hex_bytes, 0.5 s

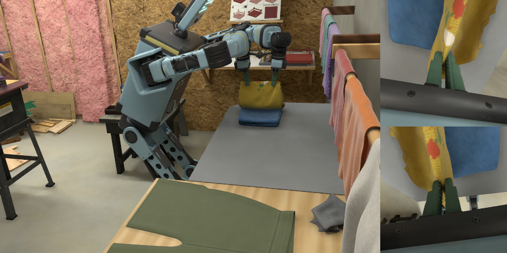R 247 491 1733, 16 99 4, -24 8 -97, 7. L 368 490 1701, -12 99 11, 25 -7 97, 7. Base. Camera 1512, -3 38 93, 100 7 0

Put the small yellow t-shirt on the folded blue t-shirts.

7F48588437E28037EEEE87F47AF843810801804EDE800800800
